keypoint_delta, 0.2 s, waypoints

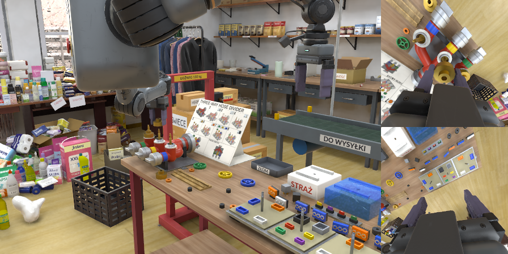R 333 154 966, 0 100 0, 34 0 -94, 94. L -160 401 1630, 0 100 0, -93 0 36, 49. Base. Camera 606, 0 25 97, 100 2 0

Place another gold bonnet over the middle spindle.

R500500500 L500503500509500496491500503 B500500500
